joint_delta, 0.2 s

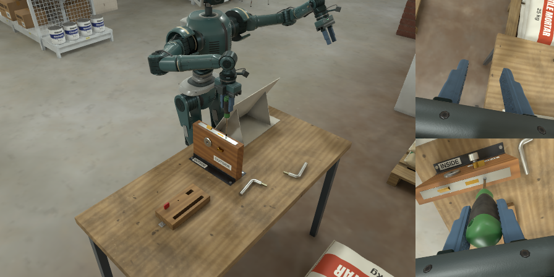R joints 107 60 -95 90 -82 99 -58, 482 -357 367, 1 0 -100, 100 -4 1, 33. L joints 88 64 -57 97 -105 91 28, 544 380 466, 57 0 -82, 1 -100 0, 43. Torso joints 499. Base. Camera 1282 -1297 1131, -56 57 -60, 72 70 0

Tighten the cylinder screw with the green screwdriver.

R505499494502498500217468 L501500500499500501500500 B500500500
